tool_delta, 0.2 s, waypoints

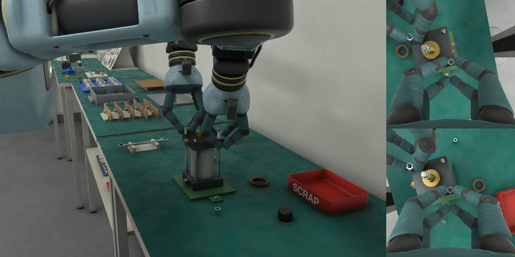R 55 236 711, -5 91 42, 99 0 12, 7, tips 18 -12 131, 19 12 130, -19 7 129, -19 -7 129. L -17 235 778, 5 93 -37, -99 0 -12, 8, tips 19 12 130, 19 -12 131, -19 -7 129, -19 6 129. Base. Camera 359, 0 29 96, 100 1 0

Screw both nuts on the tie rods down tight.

R502509502525500448508t500497500i500505500m500505500r500495500 L503509501521500447508t500503500i500496500m500495500r500505500 B500500500
